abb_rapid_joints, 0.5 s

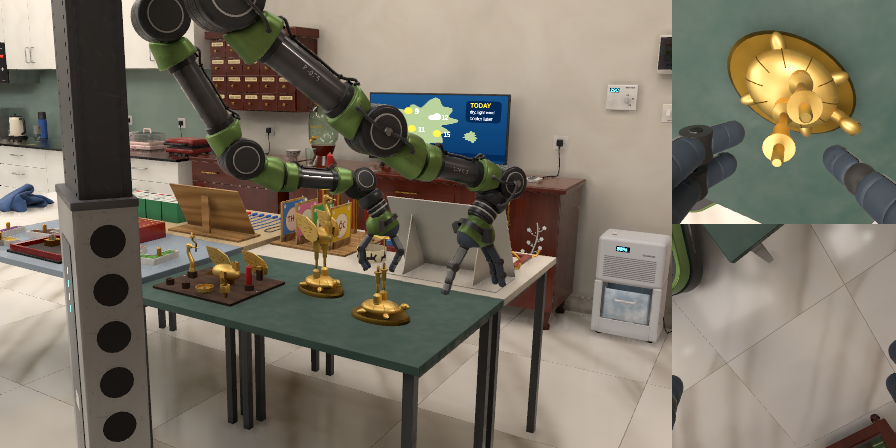R joints 4 46 30 -3 -116 -4, 630 -259 938, 0 0 -100, 100 0 0, 126, tips 0 -75 146, 12 74 147, -12 74 147. L joints -3 23 59 27 -54 136, 642 150 876, -6 0 -100, 79 -61 -5, 52, tips 0 34 146, 12 -33 147, -12 -38 147. Torso joints 775. Base. Camera -312 -1371 1377, 46 86 -21, 88 -47 1
T_ROB_R: MoveAbsJ [3.6,45.9,30.1,-2.5,-115.9,-3.8], vmax, fine, tool0;
T_ROB_R: g_MoveTo 126.1;
T_ROB_R: Set_thumb [0.0,-74.8,145.6];
T_ROB_R: Set_index [11.5,73.6,146.7];
T_ROB_R: Set_middle [-11.5,73.6,146.7];
T_ROB_L: MoveAbsJ [-3.0,23.1,59.4,26.9,-54.0,136.1], vmax, fine, tool0;
T_ROB_L: g_MoveTo 52.2;
T_ROB_L: Set_thumb [0.0,33.9,145.8];
T_ROB_L: Set_index [11.5,-33.1,146.5];
T_ROB_L: Set_middle [-11.5,-37.7,146.9];
Set_torso [775.1];
Set_base [0.0,0.0,0.0];

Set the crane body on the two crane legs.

T_ROB_R: MoveAbsJ [3.6,45.9,29.9,-2.5,-115.8,-3.8], vmax, fine, tool0;
T_ROB_L: MoveAbsJ [5.6,10.3,84.8,22.2,-63.7,145.3], vmax, fine, tool0;
T_ROB_L: g_MoveTo 108.1;
T_ROB_L: Set_thumb [0.0,63.1,145.8];
T_ROB_L: Set_index [11.5,-61.9,146.7];
T_ROB_L: Set_middle [-11.5,-62.5,146.4];
